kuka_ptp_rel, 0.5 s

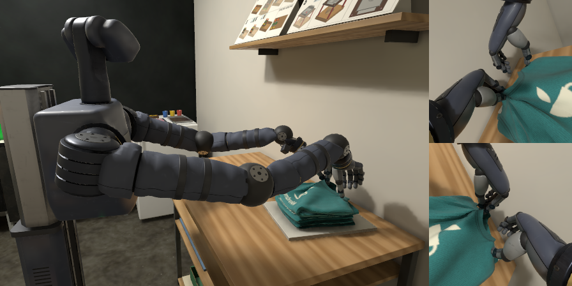R joints 76 4 -54 38 59 -51 -19, 787 -26 917, 22 1 -97, 73 66 17, 42, tips 15 18 125, 21 75 126, 4 76 125, -13 75 121, -28 78 109. L joints 68 15 -52 54 58 -46 -10, 780 70 910, 29 -13 -95, -77 55 -31, 0, tips 15 -45 125, 22 -55 127, 5 -44 124, -13 -47 122, -28 -49 109. Torso joints 627. Base. Camera 204 -758 1300, 19 95 -26, 98 -20 -1

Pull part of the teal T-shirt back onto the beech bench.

R: PTP_REL {A1 0.88, A2 -2.91, A3 0.36, A4 -6.58, A5 1.39, A6 -0.11, A7 -3.93}
R: GRIP(42.5)
L: PTP_REL {A1 0.00, A2 -0.04, A3 0.01, A4 -0.08, A5 0.01, A6 0.03, A7 -0.04}
